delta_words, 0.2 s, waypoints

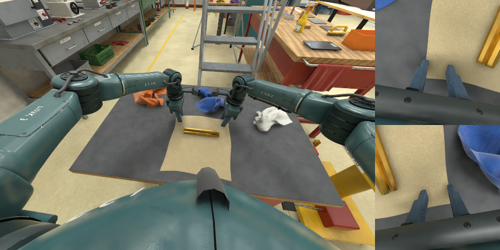R 173 492 457, -15 99 2, 13 0 99, 36. L -34 492 485, 12 99 -1, -12 1 -99, 33. Base. Head 7 49. Camera 1307, 0 75 66, 100 0 0

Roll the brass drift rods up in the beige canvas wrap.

R down 2 tipaway 0 L down 4 tipaway 0 open 3 B500500500
